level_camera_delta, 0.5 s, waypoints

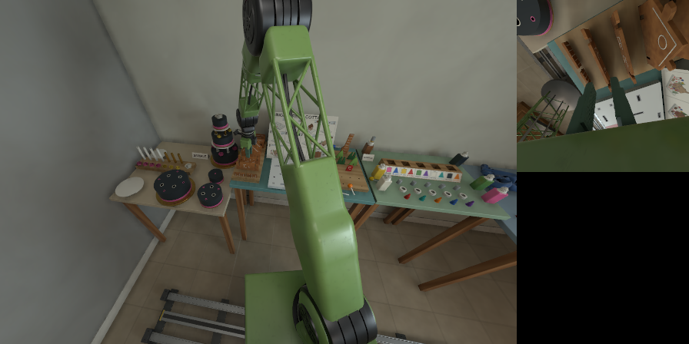R -54 645 765, 0 100 0, 31 0 95, 26. Base. Camera 1633, 0 71 70, 100 0 0

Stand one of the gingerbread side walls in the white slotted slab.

R487542501500482500500 B500500500
